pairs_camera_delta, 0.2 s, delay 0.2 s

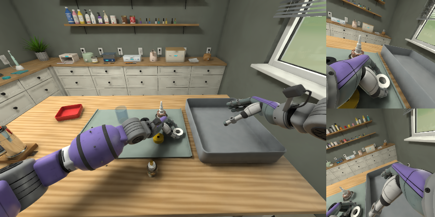R 233 16 426, -67 31 67, 48 -51 71, 96, tips 15 -12 123, 21 106 124, 4 106 125, -13 107 122. L 63 107 553, 77 52 36, -1 58 -81, 26, tips 15 -18 124, 16 -74 125, 7 -43 71, -10 -40 63. Base. Head 1 35. Camera 434, 0 -81 -58

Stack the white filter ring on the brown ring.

R: thumb thumb_x=+0 thumb_y=+0 thumb_z=+0 index index_x=+0 index_y=+0 index_z=+0 middle middle_x=+0 middle_y=+0 middle_z=+0 ring ring_x=+0 ring_y=+0 ring_z=+0 | L: position x=-2 y=-16 z=-9 grip=-15 thumb thumb_x=+1 thumb_y=-18 thumb_z=-3 index index_x=+2 index_y=+16 index_z=-3 middle middle_x=+0 middle_y=+0 middle_z=-4 ring ring_x=+0 ring_y=+0 ring_z=-4 | head pan=-0.1 tilt=-0.1
